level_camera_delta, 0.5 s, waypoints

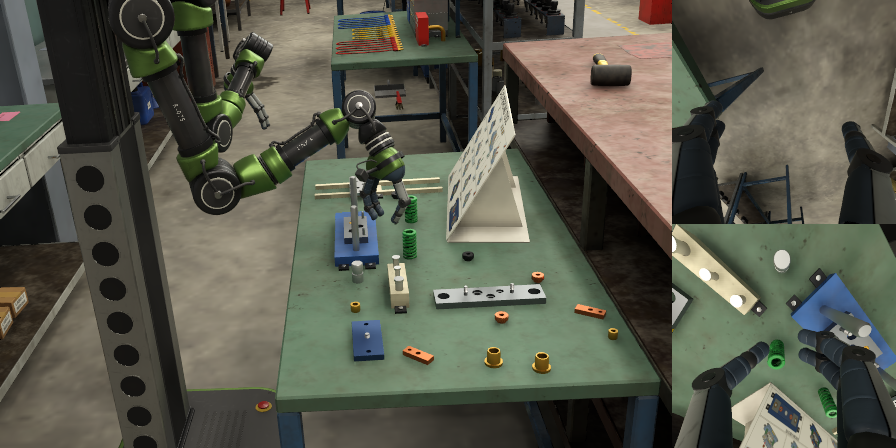R 65 695 1565, -3 100 1, -75 -3 66, 31, tips 0 -25 146, 12 24 147, -12 23 146. L -325 675 2263, -1 100 5, -94 -2 33, 126, tips 0 75 145, 12 -74 147, -12 -74 147. Base. Camera 822, -3 41 91, 100 6 0

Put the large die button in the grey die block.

R426567312498539497500t500500500i500500500m500500500 L500500499500500500500 B500500500
